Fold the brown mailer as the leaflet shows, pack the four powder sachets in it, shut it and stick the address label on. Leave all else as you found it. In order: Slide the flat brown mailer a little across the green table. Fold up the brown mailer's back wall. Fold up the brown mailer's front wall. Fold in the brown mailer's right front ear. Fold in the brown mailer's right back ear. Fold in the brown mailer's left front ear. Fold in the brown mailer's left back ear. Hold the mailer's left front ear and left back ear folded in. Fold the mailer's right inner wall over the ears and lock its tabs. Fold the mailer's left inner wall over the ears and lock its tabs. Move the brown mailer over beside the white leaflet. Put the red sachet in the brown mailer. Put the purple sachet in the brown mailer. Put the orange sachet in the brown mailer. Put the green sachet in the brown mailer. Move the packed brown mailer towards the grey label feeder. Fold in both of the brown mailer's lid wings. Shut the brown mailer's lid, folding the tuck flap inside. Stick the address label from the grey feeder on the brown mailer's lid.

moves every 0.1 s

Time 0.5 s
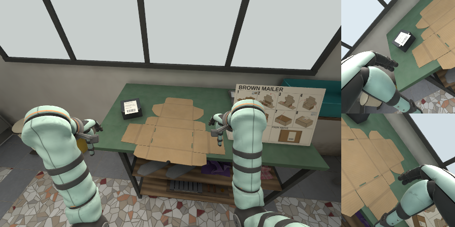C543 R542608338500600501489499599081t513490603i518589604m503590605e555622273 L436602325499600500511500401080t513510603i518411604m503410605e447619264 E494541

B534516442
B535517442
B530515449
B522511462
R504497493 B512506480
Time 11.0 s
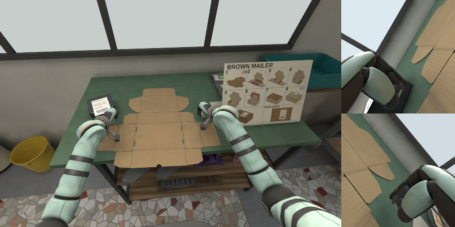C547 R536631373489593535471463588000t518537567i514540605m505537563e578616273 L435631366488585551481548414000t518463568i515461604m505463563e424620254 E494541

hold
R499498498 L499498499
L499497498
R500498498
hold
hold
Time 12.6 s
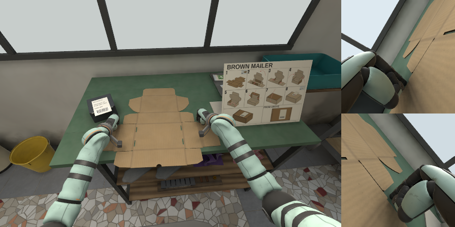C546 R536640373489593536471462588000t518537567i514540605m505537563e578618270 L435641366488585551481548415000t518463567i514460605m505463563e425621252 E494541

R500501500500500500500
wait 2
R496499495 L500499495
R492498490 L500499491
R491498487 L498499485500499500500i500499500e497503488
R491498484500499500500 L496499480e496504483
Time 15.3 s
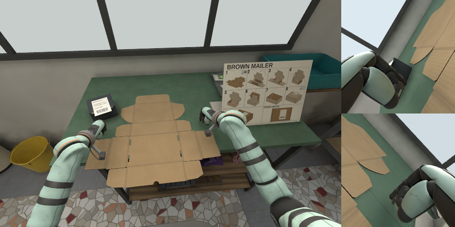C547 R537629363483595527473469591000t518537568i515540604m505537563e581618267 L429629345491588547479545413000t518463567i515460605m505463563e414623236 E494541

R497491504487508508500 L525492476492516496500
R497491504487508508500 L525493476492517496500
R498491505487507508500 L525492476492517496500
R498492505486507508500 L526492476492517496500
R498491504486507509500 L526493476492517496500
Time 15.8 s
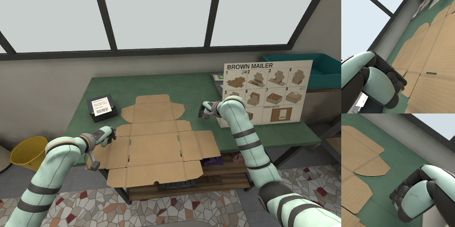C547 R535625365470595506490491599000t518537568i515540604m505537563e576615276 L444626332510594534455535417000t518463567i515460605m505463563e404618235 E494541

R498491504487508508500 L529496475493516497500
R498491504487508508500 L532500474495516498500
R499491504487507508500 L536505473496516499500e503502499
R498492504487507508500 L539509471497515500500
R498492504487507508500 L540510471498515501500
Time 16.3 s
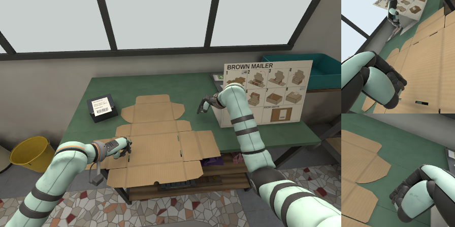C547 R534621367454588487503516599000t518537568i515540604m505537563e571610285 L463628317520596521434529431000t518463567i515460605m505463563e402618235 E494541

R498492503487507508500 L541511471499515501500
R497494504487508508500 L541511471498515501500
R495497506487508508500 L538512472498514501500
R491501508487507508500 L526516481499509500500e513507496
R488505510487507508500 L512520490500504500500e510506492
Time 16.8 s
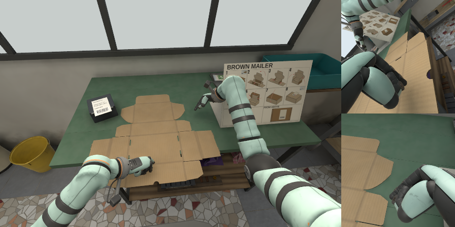C547 R530620371438574473512542590000t518537568i515540604m505537563e567603292 L482636303522597514418526448000t518463567i515460605m505463563e408621234 E494541

R487507510487508508500 L504518496500502500500e505503493
R486507510487508508500 L501513499e503502496
R486507510488508508500 L500510499
R488506509488507508500 L500510499
R493502505493504505500 L500506499
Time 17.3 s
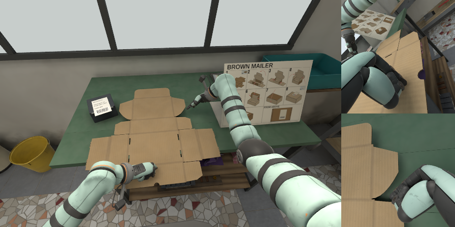C547 R523624376423555466514566574000t518537568i515540604m505537563e561594300 L483644303522597513417526450000t518463567i515460605m505463563e410622230 E494541

hold
Li499500500
hold
R500499499
hold
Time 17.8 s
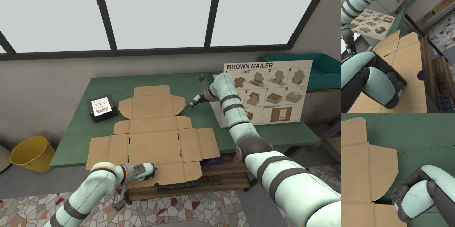C547 R522624377422553467515567573000t518537568i515540604m505537563e560594300 L483645303522597513417526450000t518463567i514460605m505463563e410622230 E494541

R497504498499500500500
R494514497498500499500
R490519495498500499500
R487518494
R485514492499500500500
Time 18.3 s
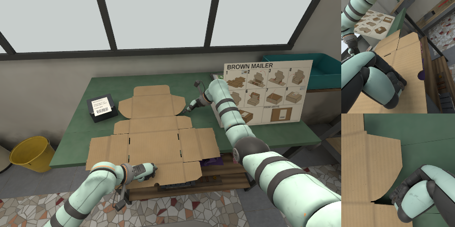C547 R518632376423553465515569571000t518537568i515540604m505537563e558595300 L483645302522597513417526450000t518463567i514460605m505463563e410622230 E494541

R482510490
R482507490
R483505491
R488503493
R495500496
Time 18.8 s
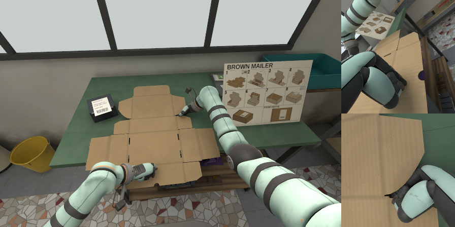C547 R509636371423553465515569570000t518537568i515540604m505537563e554599297 L483645303522597513417526450000t518463567i514460605m505463563e410622230 E494541

L498493499
R500498499 L493484498
Ri499503501 L493480503503500501500
L497483512507500504500
L502486520512500507500
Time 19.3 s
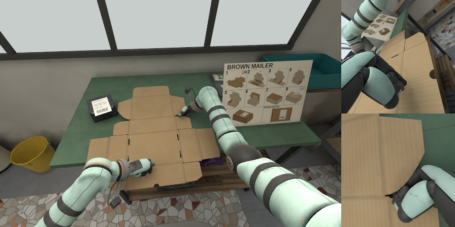C547 R508636371423552465515569570000t518537568i514541605m505537563e554599296 L481639304520596517417526451000t518463567i514460605m505463563e408621233 E494541

Ri500502501 L506488526515500508500
L507490528516500508500e516504515
Ri500499500 L507490528516500509500
Ri500496499 L505494530515500508500
Ri501495498 L503500534512500505500
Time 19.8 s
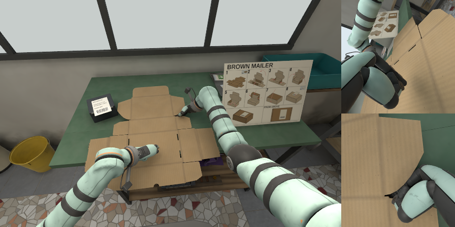C547 R508636371423552465515569570000t518537568i514543605m505537563e554599296 L483633322505589545412525459000t518463567i514460605m505463563e415622242 E494541

Ri501495498 L501507531507500503500
Ri501496499 L499513521
Ri500497499 L498515511
Ri500497499 L499514503
Ri500499499 L499511499i500499500
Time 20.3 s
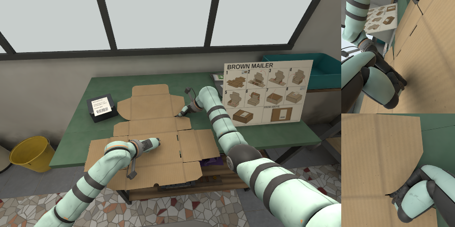C547 R508637371423552465515569570000t518537568i515538604m505537563e554599296 L483639333503586551412526461000t518463567i514460605m505463563e416620247 E494541

Ri500499500
Ri500499500 L500507499
Ri500499500m500499499
Ri500498499
Li500499500
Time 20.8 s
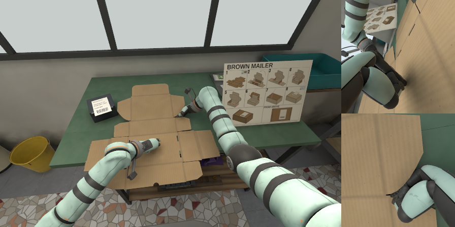C547 R508637371422552465515570570000t518537568i514541605m505537563e554599297 L483640333503586551412526461000t518463567i515460604m505463563e416621247 E494541

R499497498501500503500
R499495496503500509500i500498499
R498494494504499514500i500499499
R498493493504498515500i500499499e507509491 Li500499500
R498493492504498516500i501494498e510508492 Li500499500
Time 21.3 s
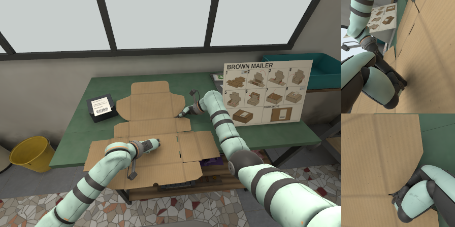C547 R508635370415540465501567574000t518537568i514544605m505537561e556603293 L483640333503586551412526461000t518463567i515462604m505463563e416621247 E494541

R497494492504499516500e510508492
R496495492504499516500i502491497e509508492
R496495492504499516500i502491496m501499501e507507493
R497493491504497515500i502490496e505505495
R498491489507493511500t500501500i501490496m500500501
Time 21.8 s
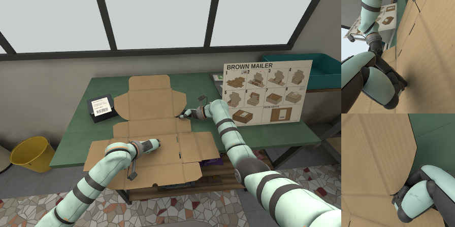C546 R506631366408517464480558579000t518537568i515541604m506536562e560607290 L483640333503586551412526461000t518464568i515463603m505463563e416621247 E494541

R500490487507489507500i501491496 Li499497501
R500491486504486504500i501494497 Li499496501
R500493486501484501500i501493497
R501495486500482497500 Li499495501
R501496487501483495500i501493497
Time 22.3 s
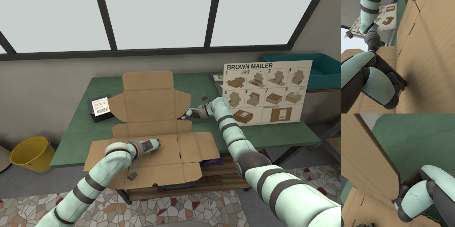C546 R507627359420516442457552574000t518537568i515536603m505536563e561602294 L483640333503586551412526461000t518463568i515462604m505463563e416621247 E494541

R501497489503488495500i502492496 Li499495501
R501498491503491495500i502492496 L499505501500499501500i499494501
R501498492503491495500
R501497492504492495500 Li499494501
R501497492505493495500 Li499494501
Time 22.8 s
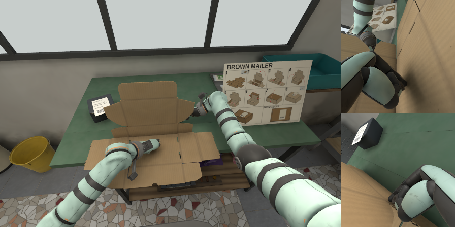C546 R508626354434527430448552568000t518537568i516532601m505536563e561599297 L483640333502586551412526460000t518463568i515461604m505463563e417621247 E494541

R501498492506494495500 Li499494501
R501498492506494495500i501496498 Li499493501
R501499491506495495500 Li499493501
R501501489506496495500i501497498 Li499492501
R501502487505496496500
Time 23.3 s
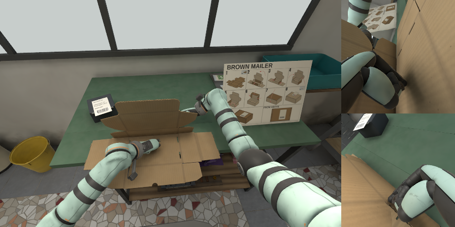C546 R508627350444541428447549569000t518537567i516531601m505536563e563602294 L483640333502586551412526460000t518463568i515461604m505463563e417621247 E494541

R502502487505497496500 Li499491502
R502502489505497497500i500499499 Li499491502
R501503491504497497500 Li499490502
R500503494503498498500 Li499490502
R500501497i500501501 Li498489502
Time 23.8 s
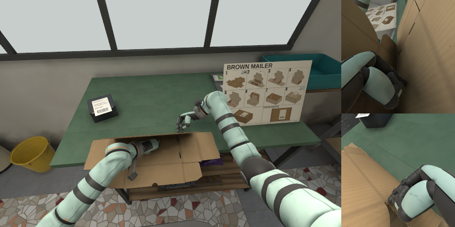C546 R509629345451551429446546570000t518537568i516530599m505536563e565606290 L483640333502586551412526460000t518463568i515460604m505463563e417621248 E494541

R500498502498501501500 Li498489502
R499495510494503504500 Li498488502
R499494515492504506500 Li498488502
R499496514493505506500i499501501 Li498488502
R500498511494505505500i499502501 Li499489501
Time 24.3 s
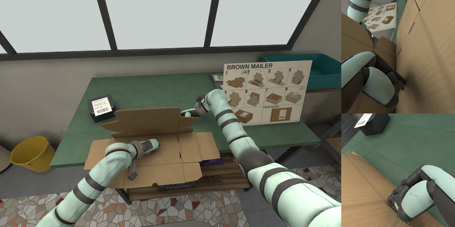C546 R508627350444540427446549568000t518537567i516532601m505536563e563602294 L483640333502586551412526460000t518463567i514457605m505463563e417621247 E494541

R500499510493505505500 Li499490501
R500499510493506505500 Li499491501
R500500509494508506500i499501500 Li499491501
R500500509495510507500 Li499491501
R500501509495510507500 Li499492501
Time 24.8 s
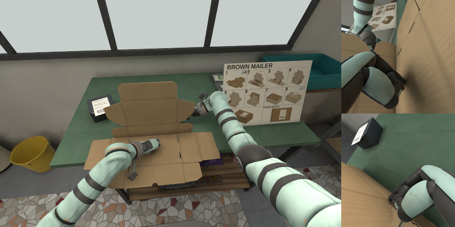C546 R508626355433526431449552569000t518537568i516533601m505536563e561599297 L483640333502586551412526460000t518463567i514457606m505463563e417621247 E494541

R500502509496511506500 Li499492501
R499502510497514506500 Li499492501
R500503510498516505500 Li499492501
R501503509500515503500i500499500 Li499492501
R500504509500513501500i499502502 Li499493501
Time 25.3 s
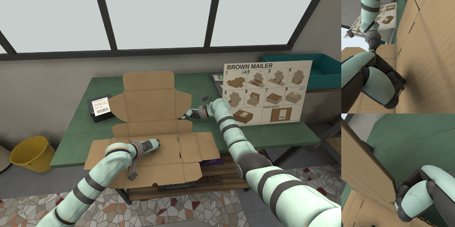C546 R507628362414514450463551578000t518538567i516534602m505536563e562604292 L483640333502586551412526460000t518463567i514457605m505463563e417621247 E494541

R499505509498512498500i499505503 Li499493501
R499505508496510497500t499499500 Li499493501
R499506507494508496500 Li499493501
R509503507498506495500i500501500 Li499493501
R530497509506504493500 Li499493501
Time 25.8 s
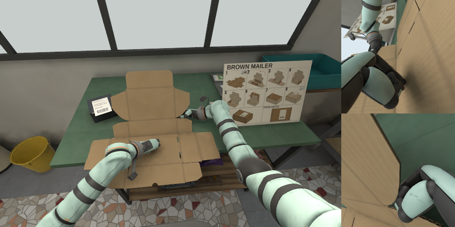C546 R508631367408517464480557580000t517537567i515538604m505536563e563606290 L483640333502586551412526460000t518463567i514457605m505463563e417621247 E494541

R538490508511500491500e517500499 Li499494501
R527486503513496490500e512498500 Li499494501
R515485500513494490500i500501500e510498501 L500501499i499494501
R511485498512492489500 L500495496499499500500
R510486494512491490500i500501500 L500491497495500499500
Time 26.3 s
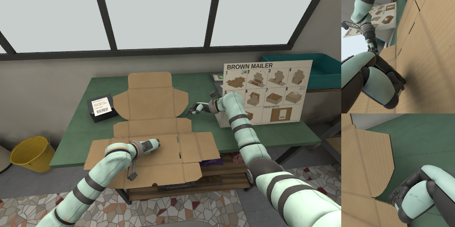C547 R521625368416542465483541590000t517536568i515537603m505536563e570606289 L483640332502586551412526459000t518463567i514456606m505463563e417621246 E494541

R511487487511489492500i500501500 L500492502490503498500i500501500
R512490481510488492500 L499496506486506497500i501504499
R511492480510487492500i500501500 L498497507484507496500e493483530
R511493479510486493500 L498497508483507496500i500503499e496483529
R510496476509486493500 L498497508483506497500
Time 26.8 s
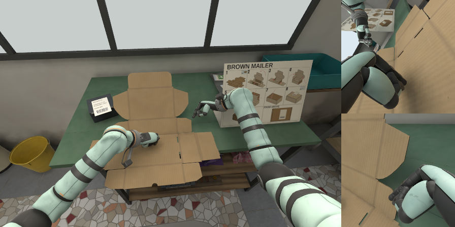C547 R528621359433562459468526591000t517536568i515536603m505536563e577607285 L483638335511596526410520462000t518463567i514459605m505463563e413614260 E494541

R510498474508485494500 L498497508484506497500i500501500
R510499473507484494500 L498497508484506496500
R509499473507485494500 L499498507486506497500
R508498474507485494500e509503491 L499502505489505498500
R504499476508485493500 L499506502493502498500
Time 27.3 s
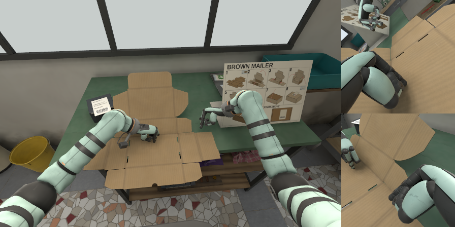C547 R534621344455577455447517583000t517536568i515536603m505536563e584609279 L482638338517599497407515467000t518463567i515461604m505463563e415605272 E494541

R498500478510487493500 L499508500
R495500480512489494500 L500508499
R494500481513489494500 L499505498
R493501482512489494500
R493502482512489494500 Li500498501
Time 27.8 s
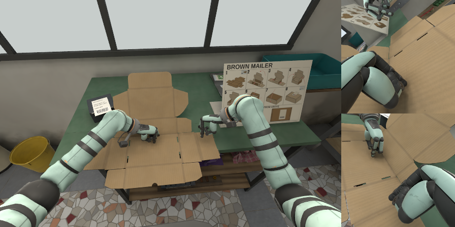C546 R533623335473590465432508573000t517536568i515536603m505536563e586613273 L482640339518598495407516467000t518463567i515461604m505463563e416605273 E494541

R494501481512489493500e497508488
R494500481512489493500e496508488
R495500485510491495500 Li499497501
R497500493
hold
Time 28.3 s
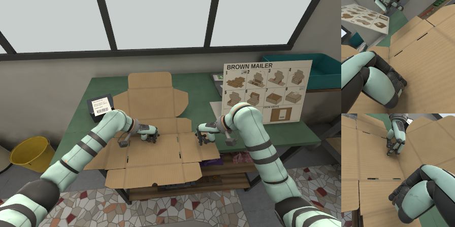C546 R531624327488598482421502561000t517536568i515536603m505536563e585617267 L482640339519598495407516467000t518463567i515460604m505463563e416605273 E494541

R500499500
hold
R499499496503497498500
R496500488508493496500 Li499497501
R494501483511490494500 Li499496501
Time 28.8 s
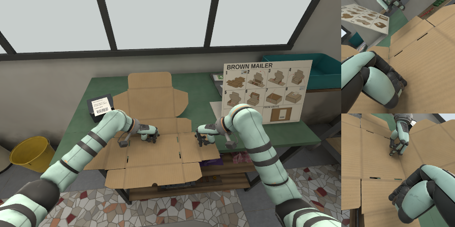C546 R530624325492599486418501557000t517536568i515536603m505536563e585618265 L482640339519598495407516467000t518463567i515461604m505463563e416605273 E494541

R494501481512489493500
R492502481513490494500e493510482
R486504482514491495500e486512479 Li499495501
R481504482515491495500e485511479
R480503482515491495500e486510478
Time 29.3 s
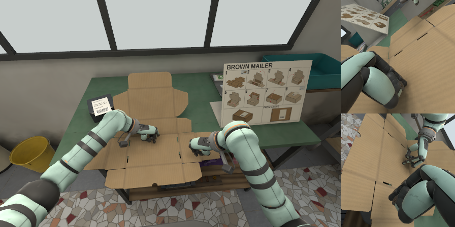C546 R524626316504599513408498540000t517536568i515536603m505536563e580623255 L482640339519598495407516467000t518463567i515461604m505463563e416605273 E494541

R481504483514491495500
R481504483515491495500
R481504483515491496500
R482504483515491496500 Li499494502
R482504482515491495500
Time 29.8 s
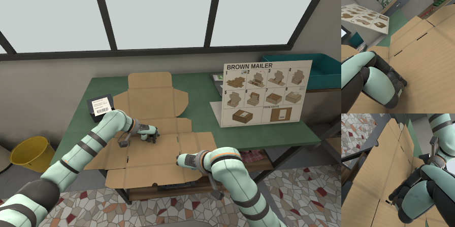C546 R515629308508592539403498525000t517536568i515536603m505536563e577626243 L482640339519598495407516467000t518463567i515461604m505463563e416605274 E494541

R482504482514492495500
R485503486511493497500e501501485
R493501493506496499500
hold
hold
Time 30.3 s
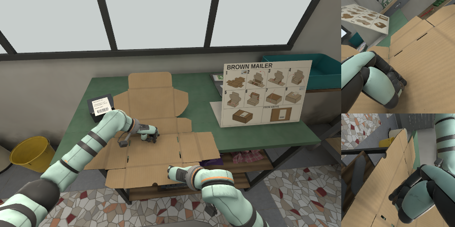C546 R508630303508582557401500514000t517536568i515536603m505536563e577627237 L482640339519598495407516467000t518463567i514460605m505463563e416605274 E494541

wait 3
R501499501
hold
R500499500
hold
hold
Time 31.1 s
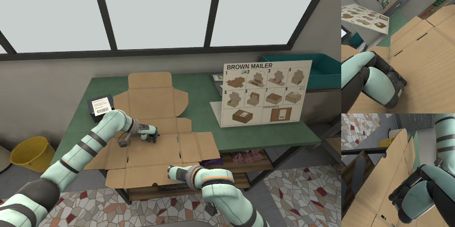C546 R508630303508582557401500514000t517536568i515536603m505536563e577627237 L482640339519598495407516467000t518463567i514460605m505463563e416605274 E494541

R496504491507497500500
R491509483514493499500
R489510480517492499500
R489510479517492500500
R489510479517491500500
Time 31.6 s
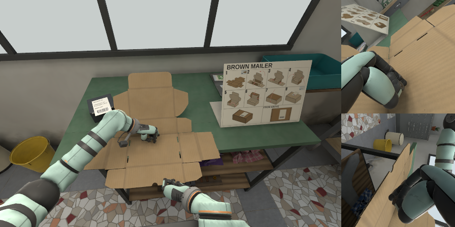C546 R502635294500564577400499501000t517536568i515536603m505536563e585624227 L482640339519598495407516467000t518463567i514460605m505463563e416605274 E494541

R490512481516492499500
R492519485510495500500
R493524492504497500500
R493520506502499500500
R493512518
